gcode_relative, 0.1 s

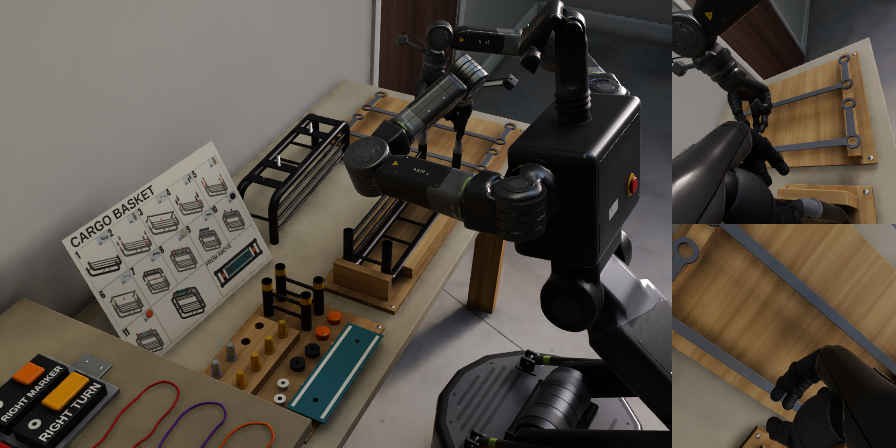R 555 -280 102, -8 77 -63, 7 -63 -78, 14, tips 15 32 125, 24 62 126, 6 61 125, -10 40 66, -21 39 59. L 380 -166 181, 0 1 -100, -59 81 1, 17, tips 14 -24 124, 15 -69 125, 6 -43 74, -10 -40 66, -21 -39 59. Base. Camera -332 1403 1180, 45 -66 -60, -83 -56 0

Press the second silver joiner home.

T1 G91 G1 X0.6 Y-0.3 Z-0.5 A0.1 B0.1 C0.0 S14.2
T2 G91 G1 X0.5 Y0.4 Z5.7 A0.0 B0.0 C0.0 S15.8
